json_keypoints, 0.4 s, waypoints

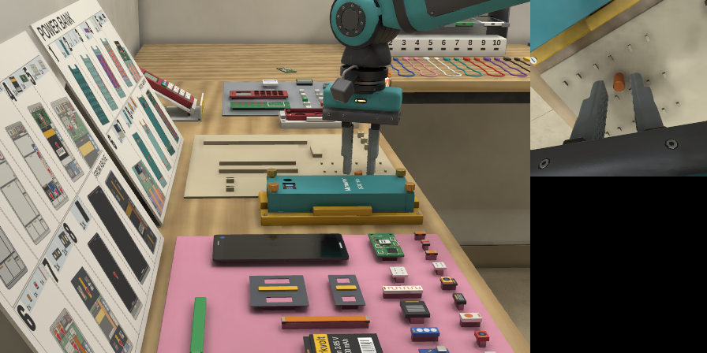R 680 -316 854, 0 0 -100, 100 -5 0, 24. Camera 605 818 1208, 18 -93 -31, -98 -19 1
{"arm": {"points": [679.9, -316.8, 974.3, 658.3, -315.1, 854.2, 702.5, -317.5, 854.3]}}

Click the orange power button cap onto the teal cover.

{"arm": {"points": [680.4, -316.3, 972.3, 670.9, -315.3, 852.3, 691.2, -316.4, 852.4]}}
